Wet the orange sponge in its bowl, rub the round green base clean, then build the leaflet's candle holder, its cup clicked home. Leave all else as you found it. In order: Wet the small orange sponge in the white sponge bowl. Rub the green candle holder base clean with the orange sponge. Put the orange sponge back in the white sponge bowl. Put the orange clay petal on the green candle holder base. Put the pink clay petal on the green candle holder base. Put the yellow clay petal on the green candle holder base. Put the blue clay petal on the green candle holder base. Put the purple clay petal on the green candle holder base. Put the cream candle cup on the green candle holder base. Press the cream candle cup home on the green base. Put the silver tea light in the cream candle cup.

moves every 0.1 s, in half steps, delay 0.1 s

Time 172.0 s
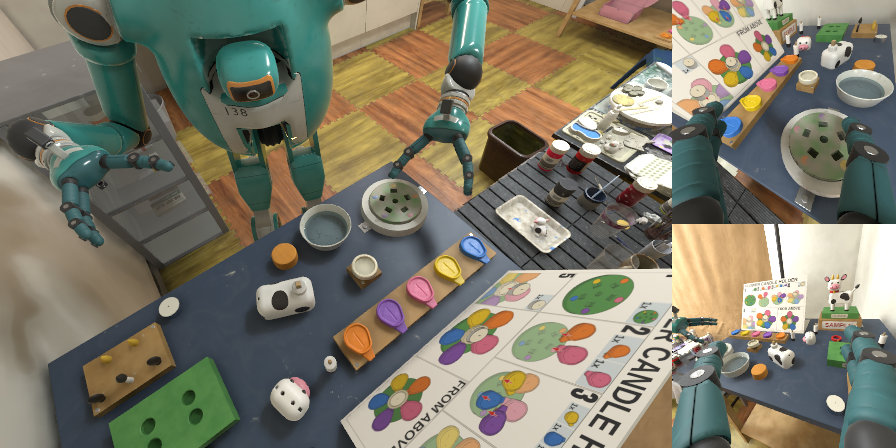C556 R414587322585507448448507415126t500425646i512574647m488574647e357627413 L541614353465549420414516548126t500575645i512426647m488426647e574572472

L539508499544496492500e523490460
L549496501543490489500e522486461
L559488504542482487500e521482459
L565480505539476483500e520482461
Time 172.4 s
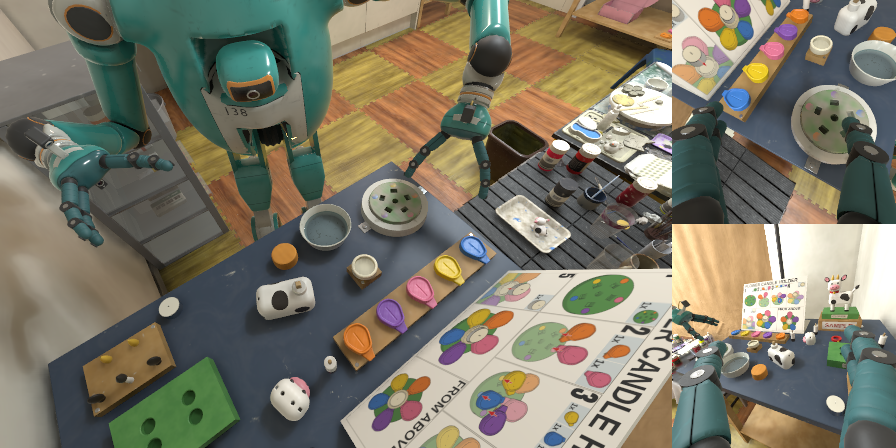C556 R414587322585507448448508415126t500425646i512574647m488574647e357627413 L550615353473572436412508547126t500575645i512426647m488426647e578570466

L570474509535470482500e518482462
L570464513531466482500e515478467
L569456517526466483500e513478468
L566452518523464481500e512478470
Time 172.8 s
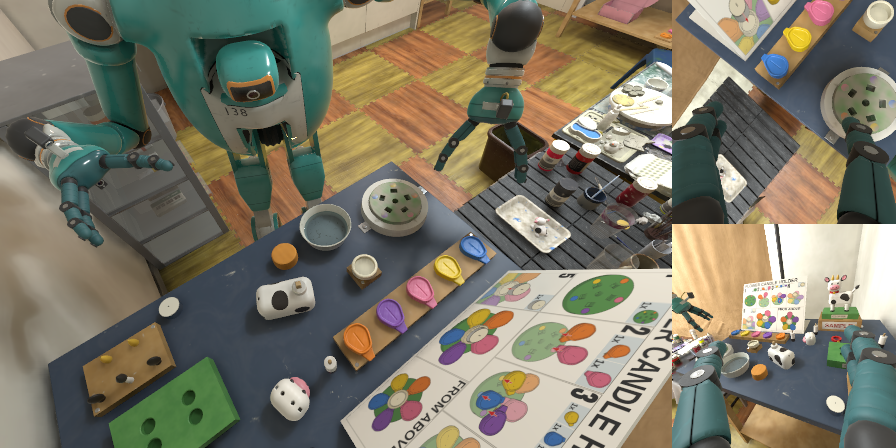C556 R414587322585507448448508415126t500425646i512574647m488574647e357627413 L568607356499589454404511524126t500575645i512426647m488426647e582565456

L559452520520464482500e511478472
L552450521515466484500e508482475
L546452521512468487500e507484483
L537458519509470489500e506484485
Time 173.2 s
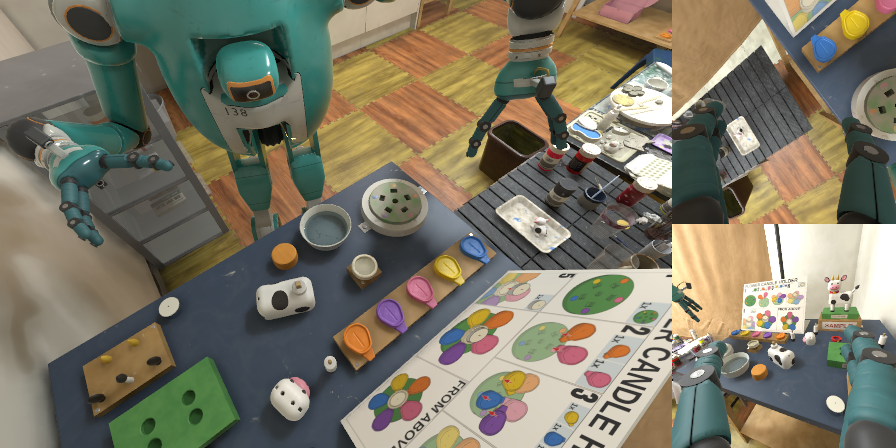C556 R414587322585507448448508415126t500425646i512574647m488574647e357627413 L581596361519592467402521500126t500575645i512426647m488426647e584561452

L530466516506476490500e504486489
L521472513506482491500e504490491
L514480508502488494500
L507492505
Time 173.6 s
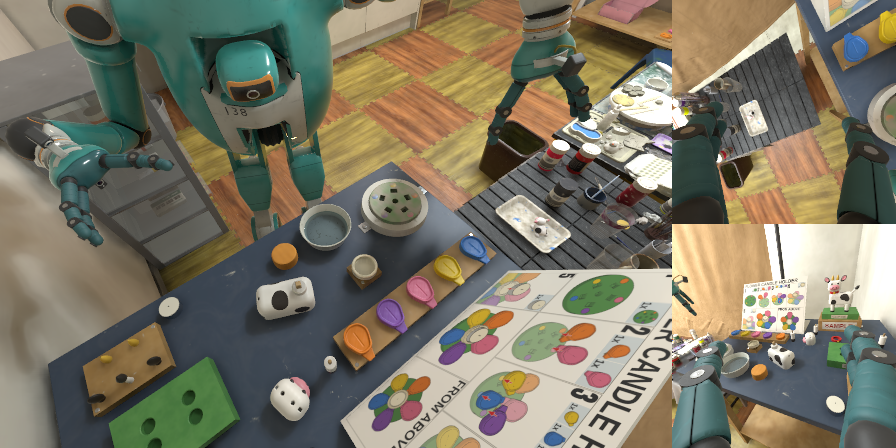C556 R414587322585507448448507415126t500425646i512574647m488574647e357627413 L586590364529592473405527487126t500575645i512426647m488426647e584559449

hold
hold
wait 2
R510514459502498516500t500506500i500494500m500494500
R524532419504494532500t500512500i500488500m500488500
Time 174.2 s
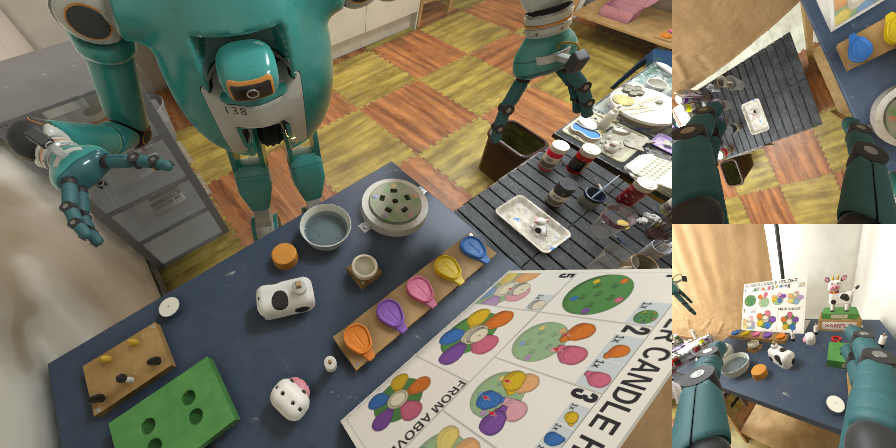C556 R415588321585509448448507415126t500425646i512574647m488574647e355626409 L586590365530592474405527487126t500575645i512426647m488426647e584559449

R556544410505490545500
R587554429506488554500t500510499i500490499m500490499e499474348 L501500498
R609556475508484561500t500507500i500489500m500489500e519472357
R617556521511480565500t500506500i500489500m500489500e535468372
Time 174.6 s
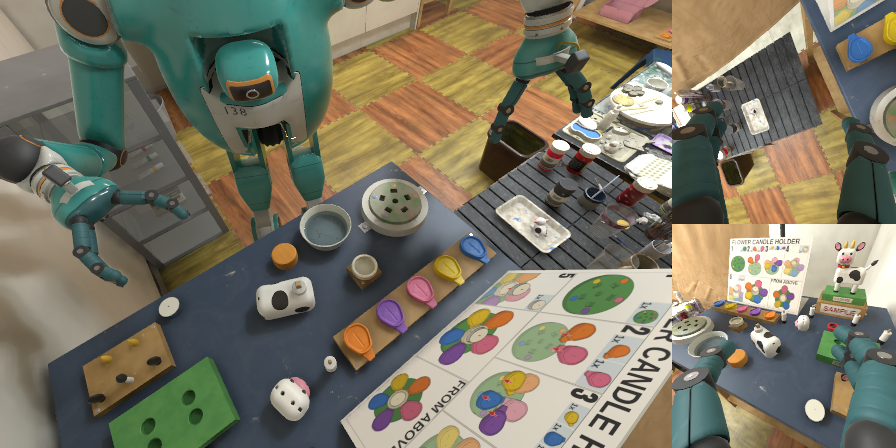C556 R429599305580540456455493411104t500439646i512560647m488560647e354621378 L586590364530592474405527487126t500575645i512426647m488426647e584560449

R607554556510476560500t500505500i500488500m500488500 L500498500500500500500
R589558573512476555500t500506500i500489500m500489500
R574562573512476550500t500507500i500488500m500488500
R567558559512476544500t500508500i500495500m500495500
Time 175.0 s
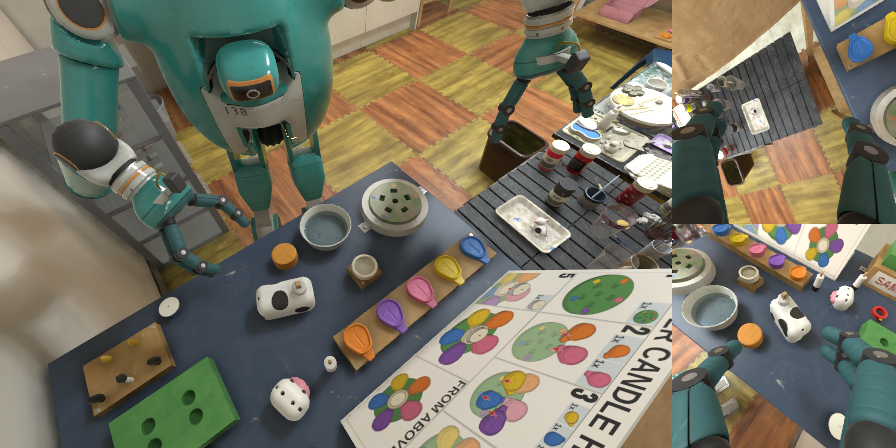C556 R448610315564572471473486405086t500445646i512548647m488548647e362616362 L586590364530592474405527487126t500575645i512426647m488426647e585559449

R557550534512478535500t500509500i500495500m500495500
R551540512510480528500t500509500
R536526502508486518500t500499500
R519514501506492511500t500508499i500490499m500490499
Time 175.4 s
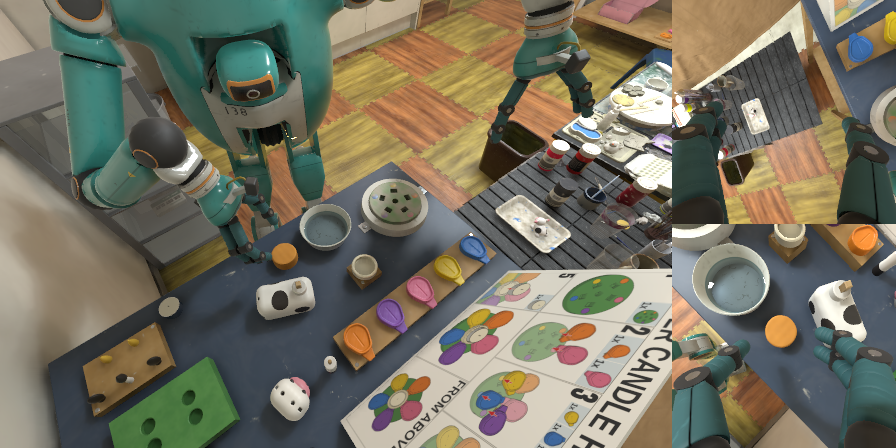C556 R462623323543589488494490401068t500455646i512541647m488541647e378612349 L586590364530592474405527487126t500575645i512426647m488426647e585559449

R508506501t500504500i500499500m500499500
Rt500504500e496492490
R500502500t500501500e487488488
Re487488488
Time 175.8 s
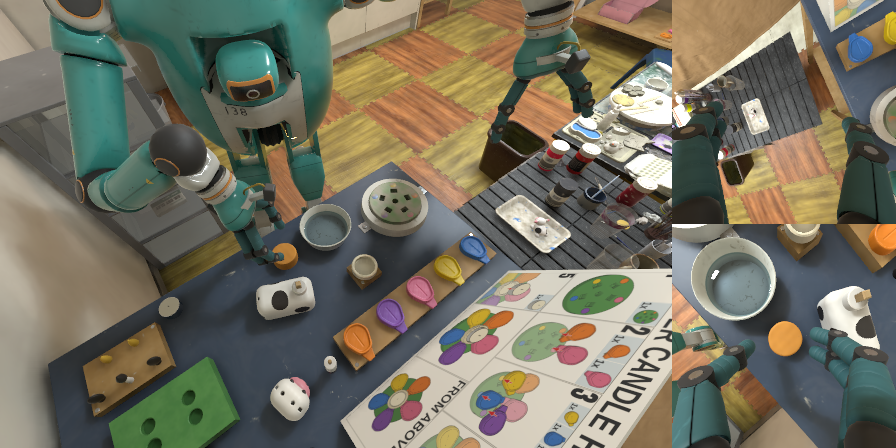C556 R463624324540591491496491400061t500459646i512537647m488537647e379611347 L586590364530592474405527487126t500575645i512426647m488426647e585559449

hold
hold
hold
R503508499
